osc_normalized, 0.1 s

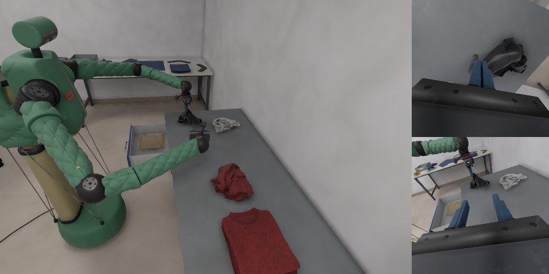R 873 -284 1126, 15 96 -24, 99 -15 0, 50. L 874 231 982, 1 0 -100, -10 100 0, 2. Base. Camera 655 -1284 1814, 21 78 -58, 97 -22 5

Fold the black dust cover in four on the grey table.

[0.000, 0.000, 0.000, 0.000, 0.000, 0.000, 0.08, 0.010, -0.027, 0.113, 0.000, 0.000, 0.000, 1.00, 0.000, 0.000, 0.000]
